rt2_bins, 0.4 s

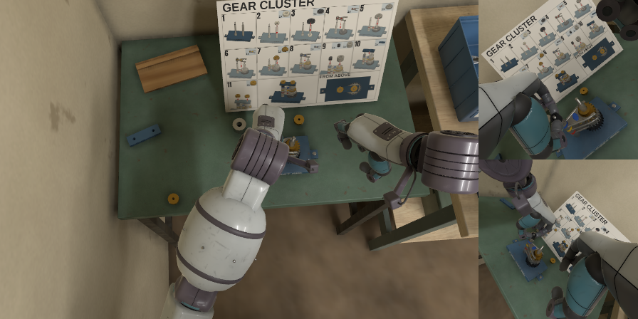R 575 -148 1059, -1 0 -100, 96 29 -1, 20, tips 25 30 134, 26 86 135, 9 54 93. L 687 3 968, 0 -1 -100, -94 34 0, 3, tips 25 -43 132, 27 -75 135, 9 -56 79. Camera 369 153 1849, 32 -8 -95, -26 -97 -1

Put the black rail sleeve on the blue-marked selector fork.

0 128 128 128 128 128 128 211 128 128 128 128 128 128 128 128 128 128 129 126 128 128 128 255 128 128 128 128 128 128 128 128 128
